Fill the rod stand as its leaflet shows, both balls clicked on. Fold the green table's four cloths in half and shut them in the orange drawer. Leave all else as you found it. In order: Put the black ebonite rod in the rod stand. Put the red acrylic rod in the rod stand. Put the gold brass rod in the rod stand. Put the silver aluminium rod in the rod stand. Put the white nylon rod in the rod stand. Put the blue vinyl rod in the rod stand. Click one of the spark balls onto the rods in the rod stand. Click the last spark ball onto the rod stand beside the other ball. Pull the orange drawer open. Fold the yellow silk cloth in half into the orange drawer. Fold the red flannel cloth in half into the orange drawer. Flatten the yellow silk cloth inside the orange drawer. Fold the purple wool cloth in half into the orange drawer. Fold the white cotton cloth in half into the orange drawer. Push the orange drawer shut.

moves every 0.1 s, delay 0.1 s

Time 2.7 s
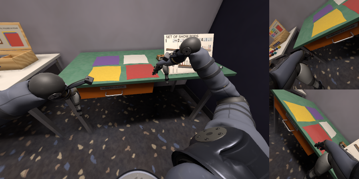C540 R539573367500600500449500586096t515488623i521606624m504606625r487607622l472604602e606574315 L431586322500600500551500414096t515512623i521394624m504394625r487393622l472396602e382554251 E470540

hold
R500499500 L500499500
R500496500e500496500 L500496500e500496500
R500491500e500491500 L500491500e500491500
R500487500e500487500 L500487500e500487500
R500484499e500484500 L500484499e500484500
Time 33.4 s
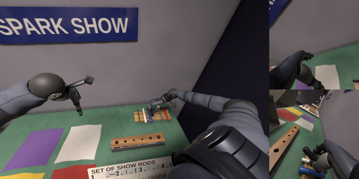C540 R534649357482597483402484510014t516531624i520560625m505561625r488559621l473558609e610577309 L431586322500600500551500414096t515512623i521394624m504394625r487393622l472396602e382554251 E470540

R483495489485506505500
R483496489485506505500
R482496489485506506500
R482495489485506506500e495508502
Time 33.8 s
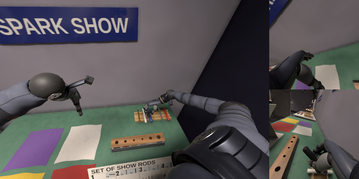C540 R526647352473589464405480523014t515531624i520560625m504561625r488559621l473558609e608582309 L431586322500600500551500414096t515512623i521394624m504394625r487393622l472396602e382554251 E470540

R483495489485506506500e496507501
R483496489485506506500e496508500
R482497488485506505500e495510499
R482496488485506505500
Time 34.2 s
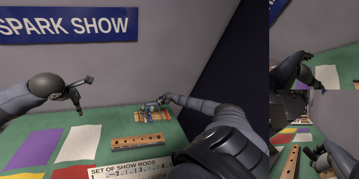C540 R518644347461576448409478536014t515531624i520560625m504561625r488559621l473558609e606585309 L431586322500600500551500414096t515512623i521394624m504394625r487393622l472396602e382554251 E470540

R482496488485506506500
R483497488485506506500
R483497488486506506500
R482496488485506505500
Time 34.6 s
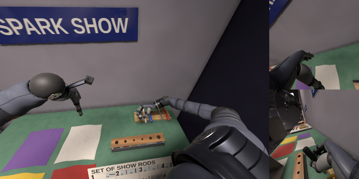C540 R510642341451560437415481548014t515531624i520560625m504561625r488559621l473558609e604591308 L431586322500600500551500414096t515512623i521394624m504394625r487393622l472396602e382554251 E470540

R482496488485506505500e495517491
R482497488485506506500e494522487
R480498485486506506500e494524484
R474498481488505504500e492525483
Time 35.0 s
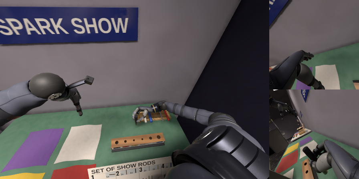C540 R502640336441540430421486559014t515531624i520560625m504561625r488559621l473558609e602598304 L431586322500600500551500414096t515512623i521394624m504394625r487393622l472396602e382554251 E470540

R468500476491504503500
R464502474495502502500
R463503473
R463503473
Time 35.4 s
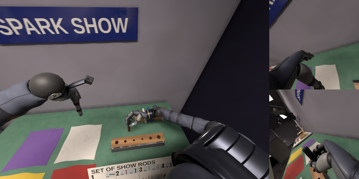C540 R489640326435528429425491565014t515531624i520560625m504561625r488559621l473558609e598607299 L431586322500600500551500414096t515512623i521394624m504394625r487393622l472396602e382554251 E470540

R464504474
R467508476
R472513479e483513499
R481517486
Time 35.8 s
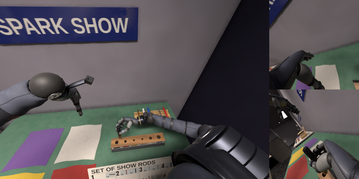C540 R474642315435527429425491565014t515531624i520560625m504561625r488559621l473558609e591614298 L431586322500600500551500414096t515512623i521394624m504394625r487393622l472396602e382554251 E470540

R490517492
R496511497
hold
hold
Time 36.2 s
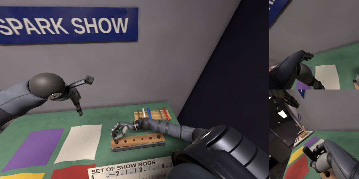C540 R468648311435527429425491565014t515531624i520560625m504561625r488559621l473558609e586618296 L431586322500600500551500414096t515512623i521394624m504394625r487393622l472396602e382554251 E470540

hold
R501502500500501499500
R501504500500501498500t498527489i501484494m500490495r500497499
R501505500
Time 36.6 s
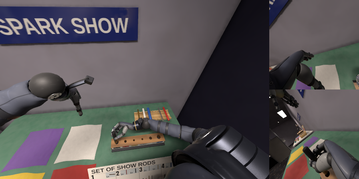C540 R468649311435528430425492566014t515531624i520560625m504561625r488559621l473558609e586618296 L431586322500600500551500414096t515512623i521394624m504394625r487393622l472396602e382554251 E470540

R501504501501500498500
Rt499527489i499487495
R500501500
hold
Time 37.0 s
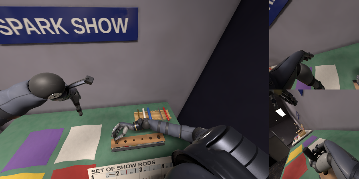C540 R469651311436530430425493566014t514531624i523559625m503561625r487560622l473558609e586617297 L431586322500600500551500414096t515512623i521394624m504394625r487393622l472396602e382554251 E470540

hold
R500499500499501498500
R500500500498502496500
hold
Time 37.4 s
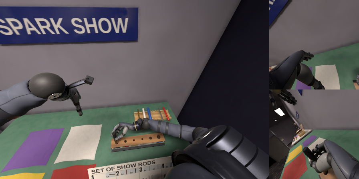C540 R468651311435531430426495567014t514531624i523559625m503561625r487560622l473558609e587617297 L431586322500600500551500414096t515512623i521394624m504394625r487393622l472396602e382554251 E470540

R500501500
R499503499
R499505499t501527489i498487495
R500507499
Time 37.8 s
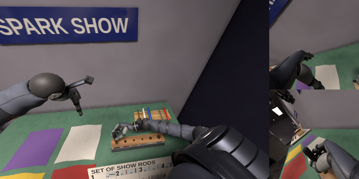C540 R468652311435531430426497567014t514531624i523559625m503561625r487560622l473558609e587616298 L431586322500600500551500414096t515512623i521394624m504394625r487393622l472396602e382554251 E470540

R501508500
hold
R500501500
R500500500500500499500
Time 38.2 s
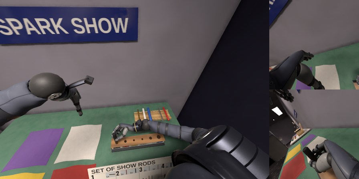C540 R468654311435531430426497567014t515531624i522560625m503561625r487560622l473558609e586618297 L431586322500600500551500414096t515512623i521394624m504394625r487393622l472396602e382554251 E470540

hold
R500499500500500500500
R500500500
R500504500
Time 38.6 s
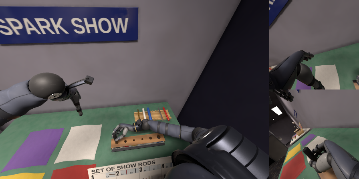C540 R468654311436531430426497567014t515531624i522560625m503561625r487560622l473558609e586617297 L431586322500600500551500414096t515512623i521394624m504394625r487393622l472396602e382554251 E470540

R500508500
R500510500
R500510499
R500510499
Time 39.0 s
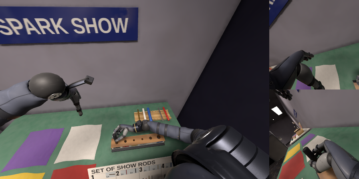C540 R468658311436531430426497567014t515531624i522560625m503561625r487560622l473558609e585619296 L431586322500600500551500414096t515512623i521394624m504394625r487393622l472396602e382554251 E470540

R500509500
R500506500
Rt501527489i498486494
hold
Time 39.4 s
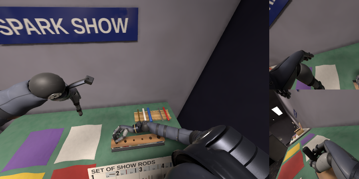C540 R468660312435531430426496567014t515531624i522560625m503561625r487560621l473558609e583621295 L431586323500600500551500414096t515512623i521394624m504394625r487393622l472396602e382554251 E470540

hold
R501502500t500514496i500492498m501495498r500498499
R501500500t500499500i501500500m500499500r500500501
Rt500498500i501501500m500501500r500502500l500502500
Rt500498500i500503500m500503500r500503500l500503500
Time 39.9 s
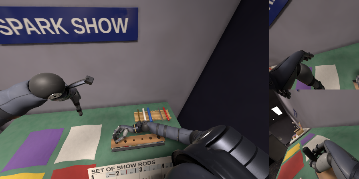C540 R468660311436531430426497567017t516529624i522561625m503562625r487560622l473558609e583620295 L431586322500600500551500414096t515512623i521394624m504394625r487393622l472396602e382554251 E470540

Rt500498500i500504500m500504500r500504499l500505500
Rt500493500i500509500m500508500r500509500l500508500
Ri499509500m500507500r500510500l499513500
Rm500505500l500510500
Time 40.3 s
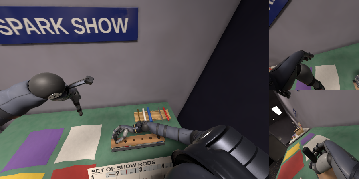C540 R468660311436531430426497567029t516525624i522568625m503568625r487568621l473566609e583620295 L431586322500600500551500414096t515512623i521394624m504394625r487393622l472396602e382554251 E470540

Rt499498500l500507500
Rm501501500
hold
hold
R507499507t500502500i500499500r500498500l500498500
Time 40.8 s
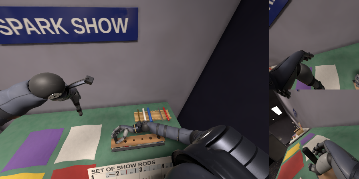C540 R468660311436531430426497567036t515521624i521572625m504572625r487573621l472575609e583620295 L431586322500600500551500414096t515512623i521394624m504394625r487393622l472396602e382554251 E470540

R515498516t501509499i500496500m500498500e507493506
R524497523503499499500t500503500i500498500m500499500
R529495525506497498500t501509498i500495499m500497499
R532493524510495497500t500497501i500501500m500499500
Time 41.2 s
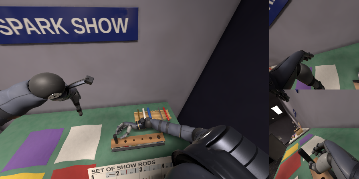C540 R476659319437534431425496566029t515527624i521569625m504571625r487571621l472573609e586617297 L431586322500600500551500414096t515512623i521394624m504394625r487393622l472396602e382554251 E470540

R533492521512494496500
R532491519514493495500m500501501
R532491518514493495500e517476513
R531490519514493495500
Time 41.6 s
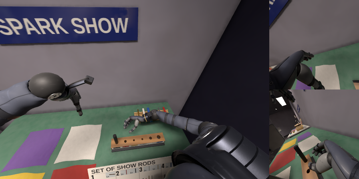C540 R490656328445551433419489558031t515524624i521570625m504570625r487571621l472573609e593610301 L431586322500600500551500414096t515512623i521394624m504394625r487393622l472396602e382554251 E470540

R531491518514492495500
R531491518514492495500t500499500
R532491518514493495500
R532491518514493495500
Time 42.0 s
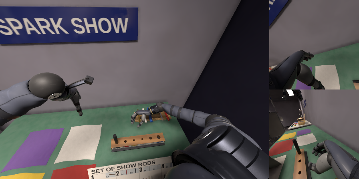C540 R504653336457567440413484546032t515524624i521570625m504571625r487571621l472573609e600600305 L431586322500600500551500414096t515512623i521394624m504394625r487393622l472396602e382554251 E470540

R532492517514493494500
R532492517514493495500
R531492517514493495500
R533496517514493495500e510478503
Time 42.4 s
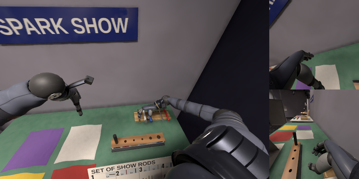C540 R518650344468582452407483533032t515523624i521570625m504571625r487571621l472573609e605591306 L431586322500600500551500414096t515512623i521394624m504394625r487393622l472396602e382554251 E470540

R534499517514493495500
R535505516514493495500
R535509515513493495500
R536512515513493495500
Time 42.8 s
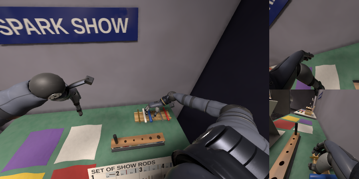C540 R533651352478592468403484520032t515523624i521570625m504571625r487571621l472573609e610583306 L431586322500600500551500414096t515512623i521394624m504394625r487393622l472396602e382554251 E470540

R536512515513493495500
R536512515513494495500
R536512515513494495500
R536512515513493495500
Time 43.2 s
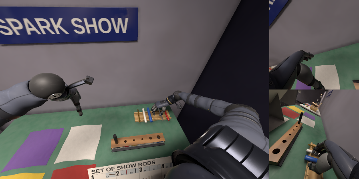C540 R549657359487598485401488508032t515523624i521570625m504571625r487571621l472573609e612580305 L431586322500600500551500414096t515512623i521394624m504394625r487393622l472396602e382554251 E470540

R536513514513493495500
R535513514513494495500e503496498
R535514515513494495500e502498498
R533518514512494496500
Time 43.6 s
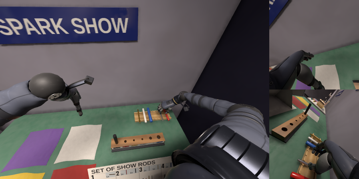C540 R564662366494600503400494496032t515523624i521570625m504571625r487571621l472573609e613579304 L431586322500600500551500414096t515512623i521394624m504394625r487393622l472396602e382554251 E470540

R528524512510495496500
R518529508507497497500
R508532504
R502528501
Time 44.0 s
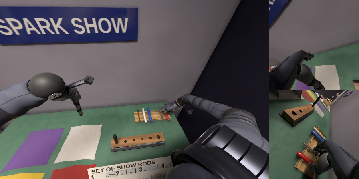C540 R575673371498599515401499490032t515523624i521570625m504571625r487571621l472573609e611585303 L431586322500600500551500414096t515512623i521394624m504394625r487393622l472396602e382554251 E470540

R500521501
R499511500
hold
R500500500
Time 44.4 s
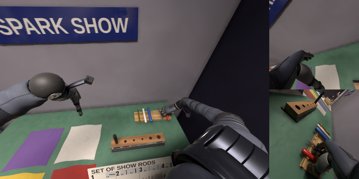C540 R575680372498599516401500490032t515523624i521570625m504571625r487571621l472573609e606593303 L431586322500600500551500414096t515512623i521394624m504394625r487393622l472396602e382554251 E470540

hold
hold
Rt500504500i500496500m500496500r500496500l500496500
Rt500505500m500495500r500495500l500495500
Rt500505500i500495500m500495500r500495500l500495500
